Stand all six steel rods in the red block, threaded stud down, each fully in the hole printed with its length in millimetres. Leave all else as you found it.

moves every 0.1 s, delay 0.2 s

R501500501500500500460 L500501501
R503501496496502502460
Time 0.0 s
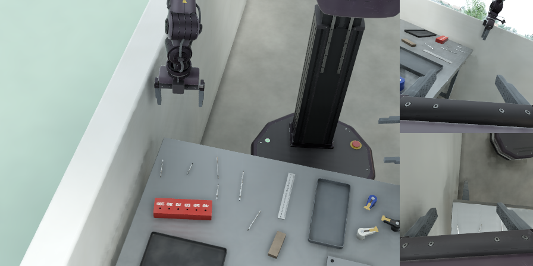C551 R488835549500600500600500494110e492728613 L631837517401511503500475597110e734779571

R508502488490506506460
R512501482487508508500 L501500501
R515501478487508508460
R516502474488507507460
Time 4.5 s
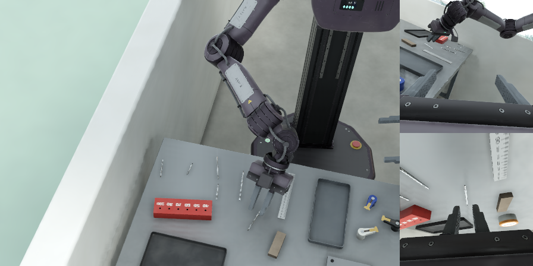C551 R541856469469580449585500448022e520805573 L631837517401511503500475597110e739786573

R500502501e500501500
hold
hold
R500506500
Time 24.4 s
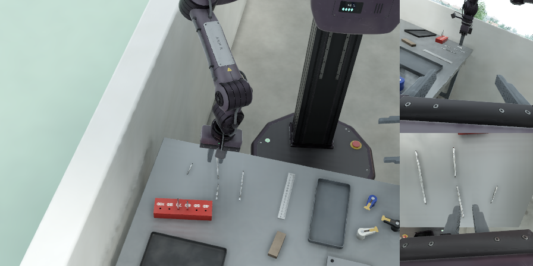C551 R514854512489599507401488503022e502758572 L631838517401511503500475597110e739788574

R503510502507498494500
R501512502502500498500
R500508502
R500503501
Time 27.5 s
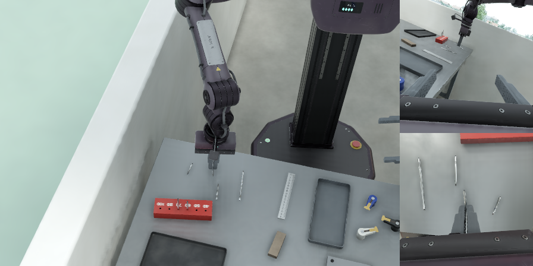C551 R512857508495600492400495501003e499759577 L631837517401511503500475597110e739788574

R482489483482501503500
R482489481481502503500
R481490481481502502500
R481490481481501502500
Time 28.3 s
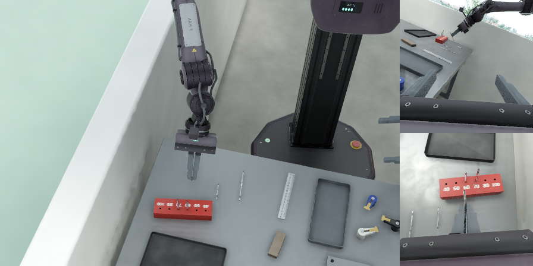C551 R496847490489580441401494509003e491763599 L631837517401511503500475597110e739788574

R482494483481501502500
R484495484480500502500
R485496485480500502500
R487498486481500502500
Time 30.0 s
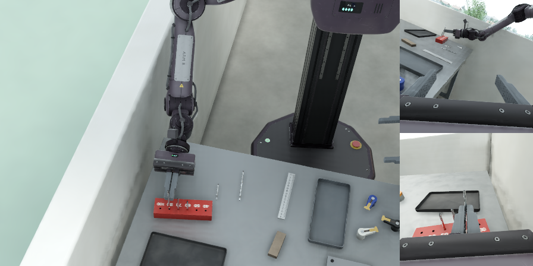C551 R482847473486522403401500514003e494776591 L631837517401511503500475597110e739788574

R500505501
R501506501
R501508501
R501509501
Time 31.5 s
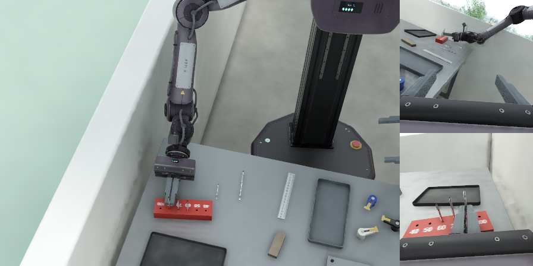C551 R482853473486521403401500514003e496780587 L631837517401511503500475597110e739788574

hold
hold
hold
R502497507
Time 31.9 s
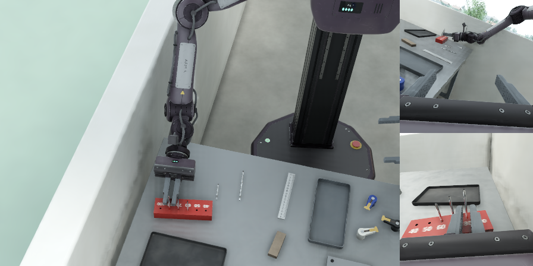C551 R482853473486522403401500514013e496780587 L631837517401511503500475597110e739788574

R503495512501500500500
R506495513508499498500
R511496511514497496500
R516496511517496495500
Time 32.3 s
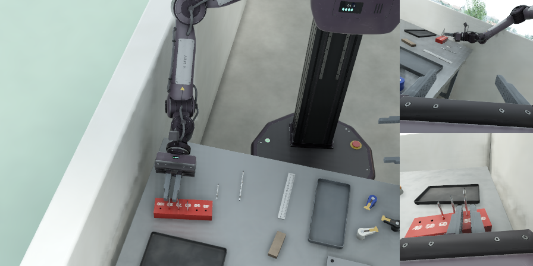C551 R483852477486524404401500514013e495778590 L631837517401511503500475597110e739788574

R518497511518496495509
R520498511518497495500
R522499511518497496500
R523499511518497496500
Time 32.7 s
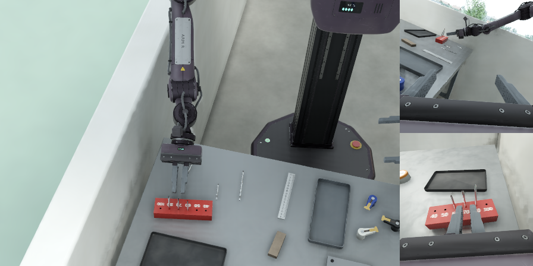C551 R489850481493548413400503509013e491769600 L631837517401511503500475597110e739788574

R524498511518497496500
R525499511518497497500
R526500511518498497500
R526501510518498498500e502491478
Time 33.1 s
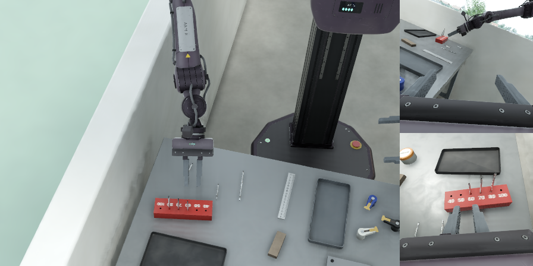C551 R499849486500570429400506506022e490766603 L631837517401511503500475597110e739788574

R526502510519498498500
R526502509519499498500
R526503509518500498500
R525503508518500499500
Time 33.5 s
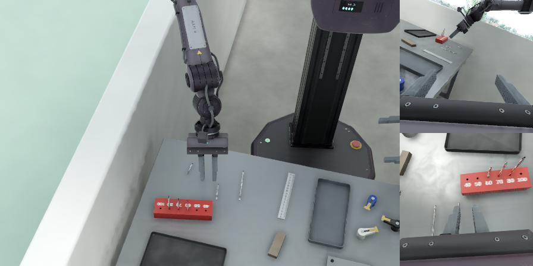C551 R510849491503587451400506505022e492762595 L631837517401511503500475597110e739788574

R524504508518500499500
R523505507518501499500
R522505507518502499500e521493460
R520505506518502499500
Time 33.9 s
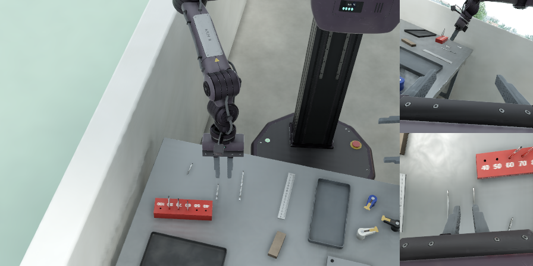C551 R521850495504597476400505506022e497760581 L631838517401511503500475597110e739788574

R518505505517502500500
R516507505517502500500
R514508505518502499500e535501461
R511508504518502499500e543502460
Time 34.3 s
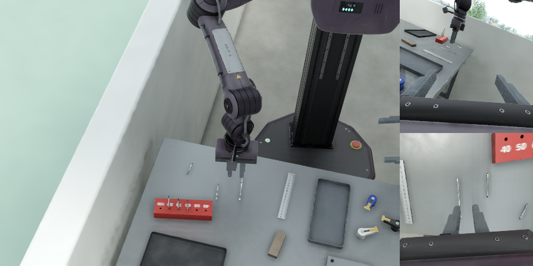C551 R529853498503600502401503511022e507758565 L631837517401511503500475597110e739788574

R508508501516503499500e545507463
R505510501509502499500e532507477 Le500499499
R501511501e513504491
R499508502
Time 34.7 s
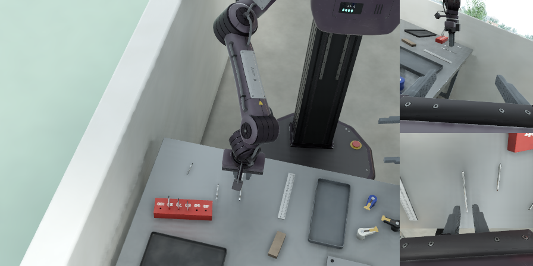C551 R533856499504596527401500515022e525760550 L632838517401511503500475597110e740788574

hold
hold
hold
R499507501
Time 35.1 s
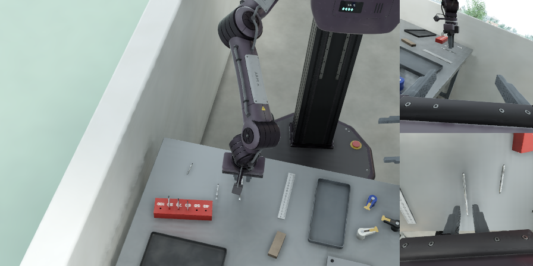C551 R533859499504596527401500515022e528761548 L631838517401511503500475597110e739787574

R499514501500500500491
R500514502
R500509501
R500506501
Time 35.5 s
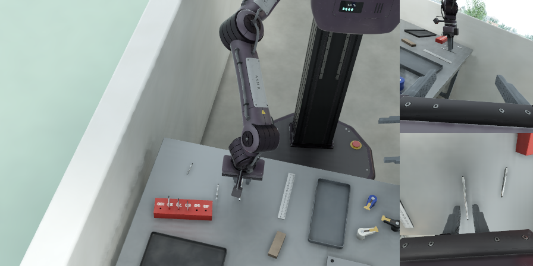C551 R533862499504596527401500515022e529763547 L631838517401511503500475597110e739788574

R500504501
hold
hold
R500503501500500500487
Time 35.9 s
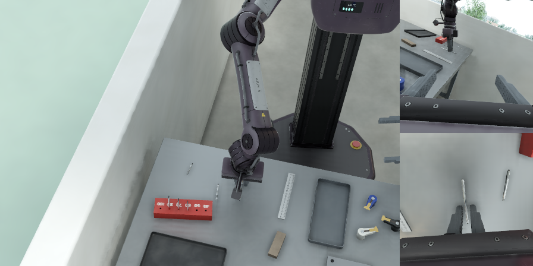C551 R533864499504596527401500515013e530764547 L632837517401511503500475597110e739787574

hold
hold
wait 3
R501497501
R500491501499500500500
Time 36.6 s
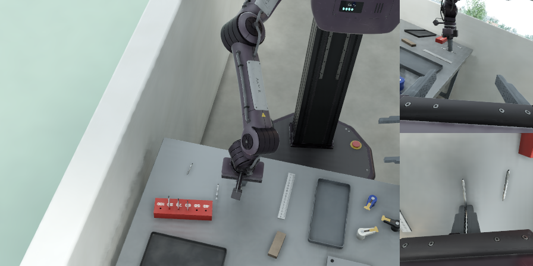C551 R533864499504596527401500515003e530764547 L632837517401511503500475597110e739788574

R494488500492500502500
R489489500485500504500
R484488498482500504500
R482488497481500503500
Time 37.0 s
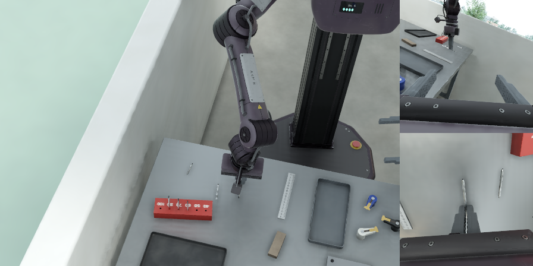C551 R532861499502598520401499515003e525761550 L632838517401511503500475597110e739788574

R480487496481501503500
R477486496482501504500
R475486496482500504500
R473486496482500504500
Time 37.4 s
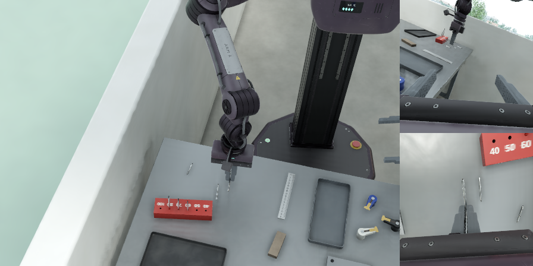C551 R523855496498600491401499516003e507756566 L632837517401511503500475597110e739788574

R471486495482500504500
R471487495482500504500
R470488494481500504500
R469488493481500504500
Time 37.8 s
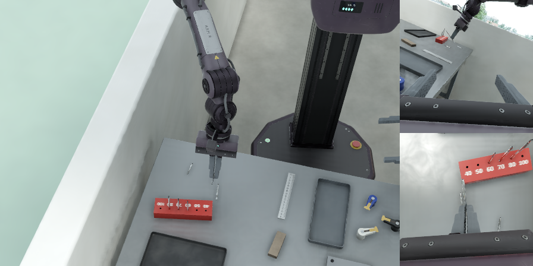C551 R511848493493593464401499516003e496756582 L631837517401511503500475597110e739788574

R469490492482500504500
R470491491482500504500
R470492491481500504500
R471494490481500504500
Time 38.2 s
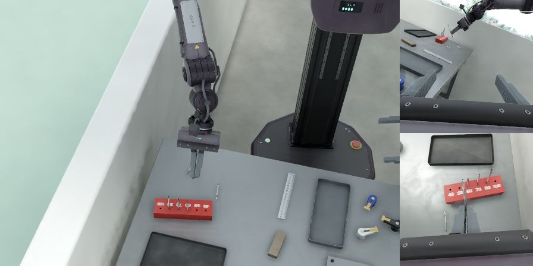C551 R498843489489579440401499516003e491760598 L631837517401511503500475597110e739788574

R473496488481500504500
R475498487481500504500
R477501486481500504500
R479504485481500504500e503511483
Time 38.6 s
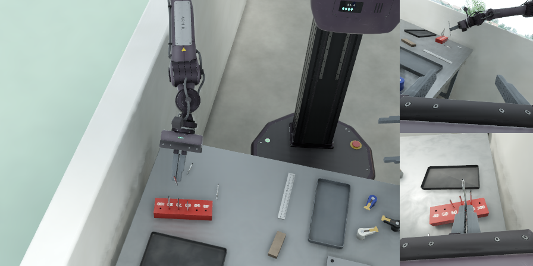C551 R485841483486559420401499517003e490763605 L631837517401511503500475597110e739788573

R483506483481500504500e504518473
R487509483483500503500e507521471
R494512489489499502500
R500514498
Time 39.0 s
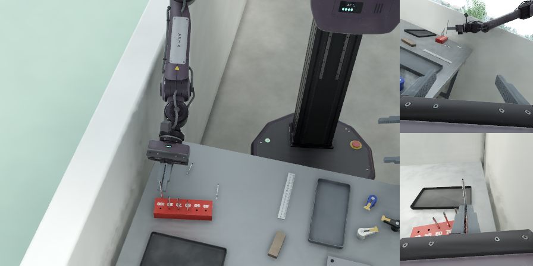C551 R476842476483534407402500518003e491768599 L631837517401511503500475597110e739788574

R502508501
R502503501
R501501500
R501501500
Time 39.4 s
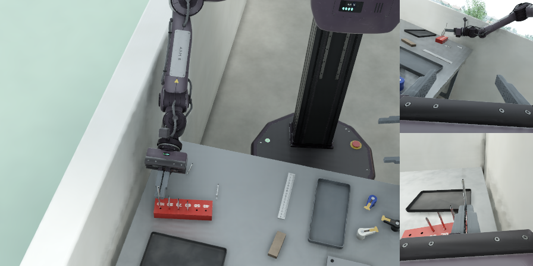C551 R475846474484527405401500517003e493773593 L631837517401511503500475597110e739787573

hold
hold
R501501501
R501503501
R501504501
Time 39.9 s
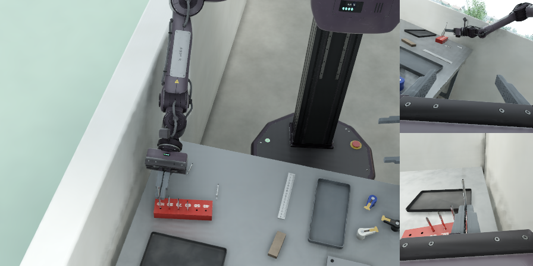C551 R476846474484528405401500517003e493774592 L631837517401511503500475597110e739787573

R501504501
R501505501
R501507501
R501508501
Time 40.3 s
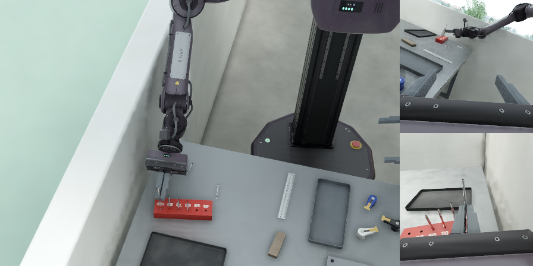C551 R476848474484528405401500517003e494774592 L631837517401511503500475597110e739787573

R501509501
R500509501
R500507500
hold
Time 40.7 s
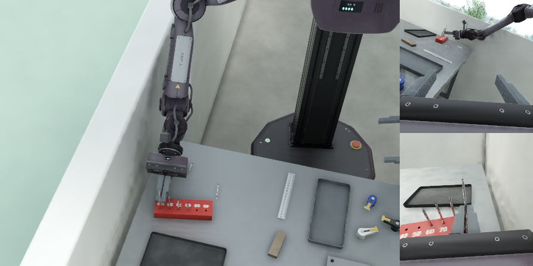C551 R476852474484528405401500517003e495776590 L631837517401511503500475597110e739787573

hold
hold
hold
hold
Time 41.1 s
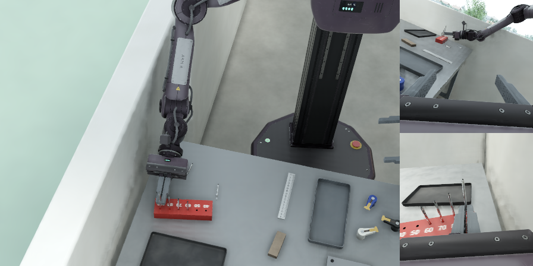C551 R476853474484527405401500517003e495777589 L631837517401511503500475597110e739787573

R500501501500500500510
hold
hold
R501501501
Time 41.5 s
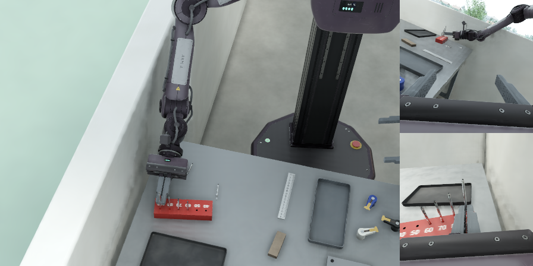C551 R476853474484527405401500517003e495777589 L631837517401511503500475597110e739787573

R501500501
hold
hold
R501497507
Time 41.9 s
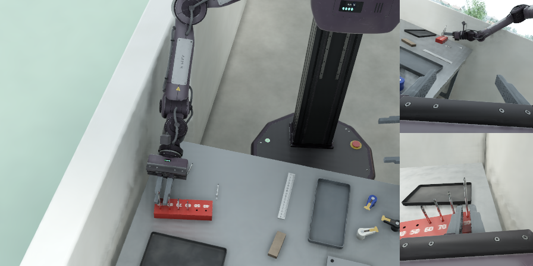C551 R476853474484528405401500517013e495777589 L631837517401511503500475597110e739787573

R503495513501500500500
R507496512508500499500
R510498509515500497500
R514499507518500496500
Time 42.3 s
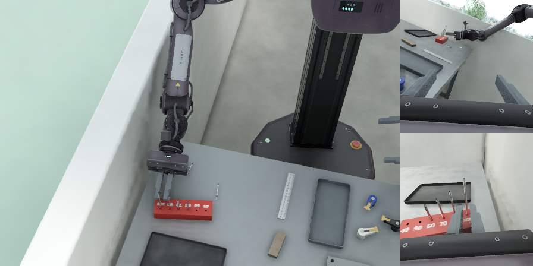C551 R476852477484530406401500517013e494776592 L631837517401511503500475597110e739787573

R517500507519500496509
R519500507519500497500
R519499507519499497500
R521500507519499496500
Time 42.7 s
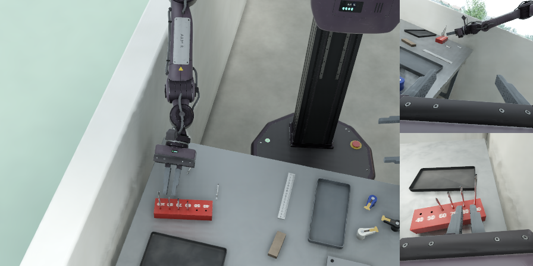C551 R483851480485554417401499517013e491768598 L631837517401511503500475597110e739787573

R522501506519500496500
R523502505519500496500
R523502505519500496500e506492472
R523502505519500496500e508491467
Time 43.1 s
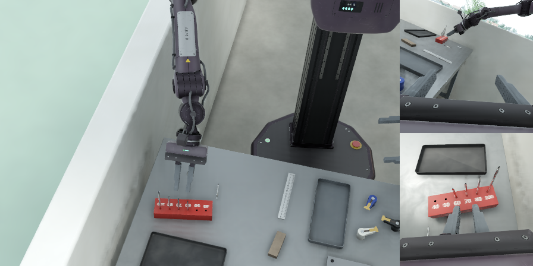C551 R492851483488576436401498516022e491765596 L631837517401511503500475597110e739787573

R523503505519499496500e512492465
R523504505519499497500
R522504504519500497500
R521504503519500496500
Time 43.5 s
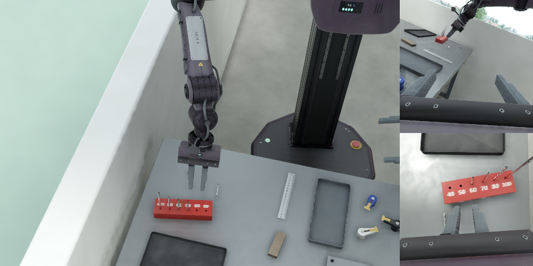C551 R502852486493591460401498514022e495762584 L631838517401511503500475597110e739788574

R519505504519500496500
R517506504519499496500
R515506503519499496500
R512506503517500496500
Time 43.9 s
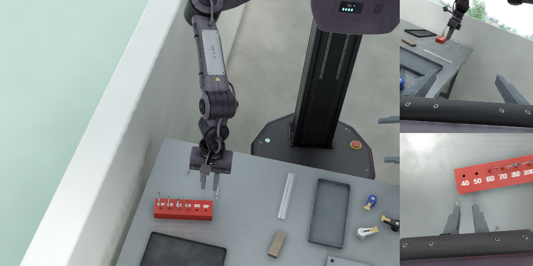C551 R510854488497599488401499513022e505760568 L631837517401511503500475597110e739788574

R509507504516500497500e551511458
R506507502511500498500e547513466
R503508498e527513483
R500510501501500500500e512509495
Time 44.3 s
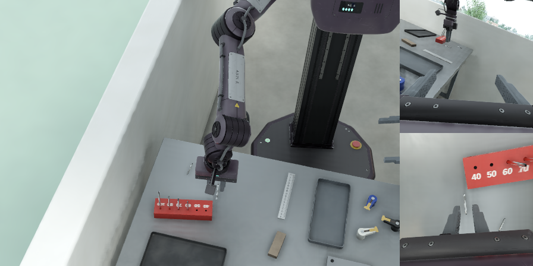C551 R515857489502599514401500512022e524763550 L631837517401511503500475597110e739788574

hold
hold
R500500501
hold
